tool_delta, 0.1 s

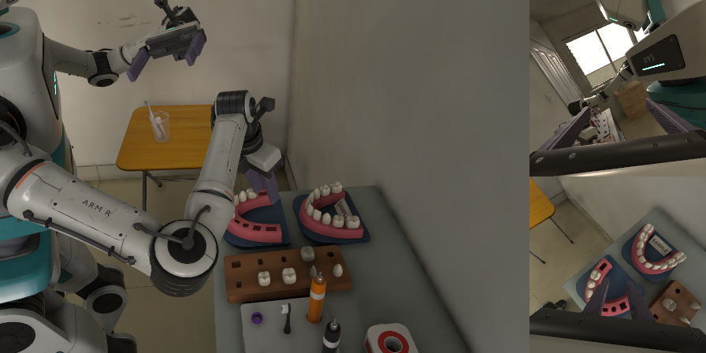R 13 597 739, 23 94 25, 73 0 -68, 40. L -218 360 869, -6 7 -100, -95 31 8, 128. Base. Camera 690, 1 60 80, 100 -2 0

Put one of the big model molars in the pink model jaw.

R491543496510500473500 L500500500 B500500500
